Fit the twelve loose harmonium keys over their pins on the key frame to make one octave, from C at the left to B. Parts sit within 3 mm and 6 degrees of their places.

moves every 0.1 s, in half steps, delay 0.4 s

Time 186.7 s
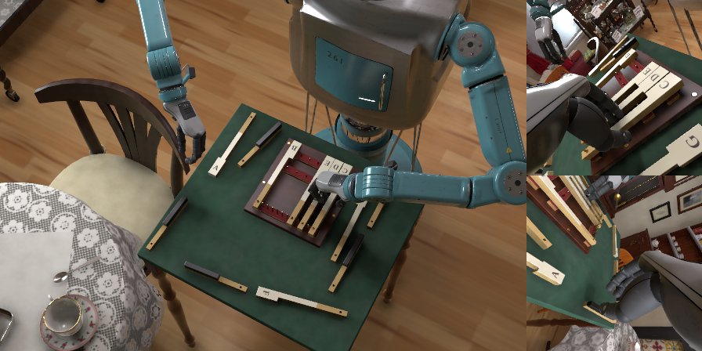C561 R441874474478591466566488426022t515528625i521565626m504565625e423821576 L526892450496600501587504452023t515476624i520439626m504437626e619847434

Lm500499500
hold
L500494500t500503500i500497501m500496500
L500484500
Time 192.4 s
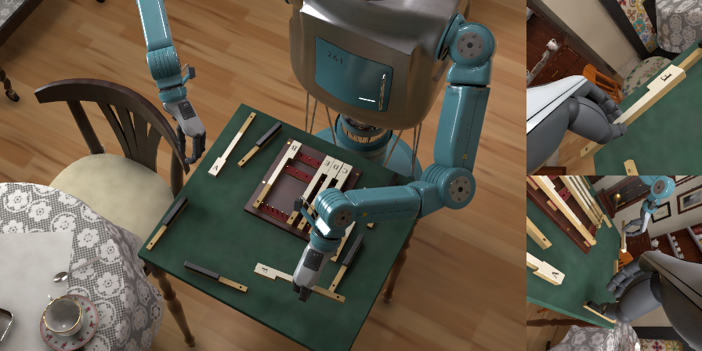C561 R441874474478591466566488426022t515528625i521565626m504565625e423821576 L510884395501600500550500587007t515465624i521442625m504443624e588856438

L495502628505594501500
L499502627505594501500
L505502624504590502500
L510504617504584502500
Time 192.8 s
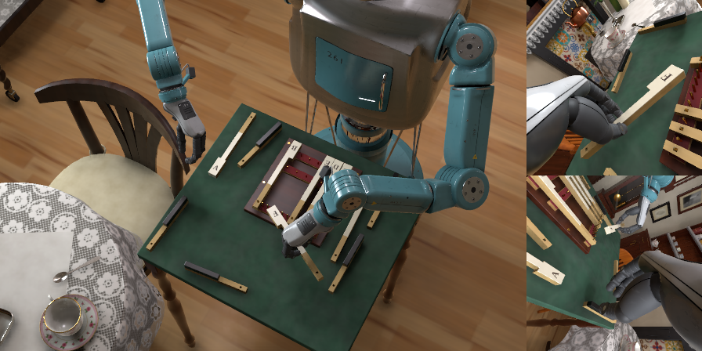C561 R441874474478591466566488426022t515528625i521565626m504565625e423821576 L507883419501600500592499540007t515465624i521442625m504443624e596858438

L512510592504568502500
L509514564503548501500
L507514535503526501500
L501510513502510499500
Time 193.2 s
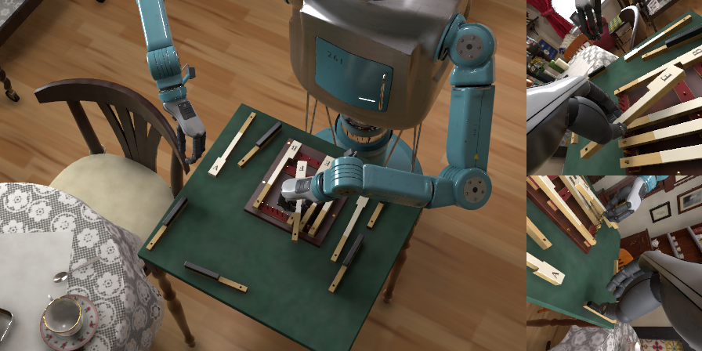C561 R441874474478591466566488426022t515528625i521565626m504565625e423821576 L507883445500600501597500476007t515465624i521442625m504443624e597859439

L499506503502502499500
hold
hold
hold
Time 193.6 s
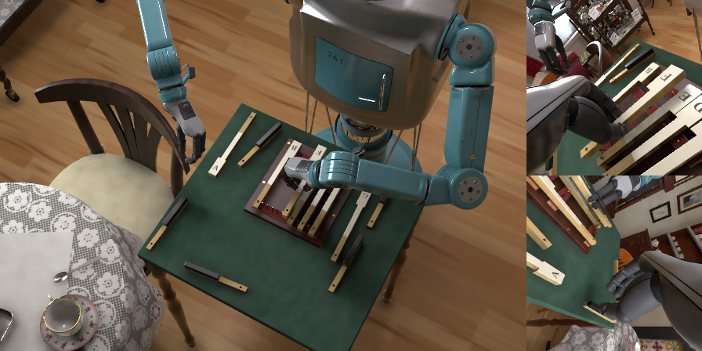C561 R441874474478591466566488426022t515528625i521565626m504565625e423821576 L509886456500600503585501448007t515465624i521442625m504443624e596860440

hold
L500502500501500502500
L502504499502500503500
L502506499503500505500
L502508499
L500510500
